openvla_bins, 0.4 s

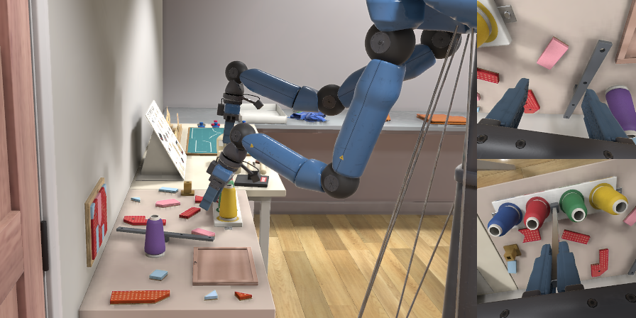R -37 -65 2002, -14 96 22, 6 23 -97, 10. L -86 123 1772, -44 84 31, -24 22 -94, 72. Base. Camera 646, 2 -97 -23

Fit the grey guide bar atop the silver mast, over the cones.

128 128 128 128 128 128 121 128 128 128 128 128 128 195 128 128 128
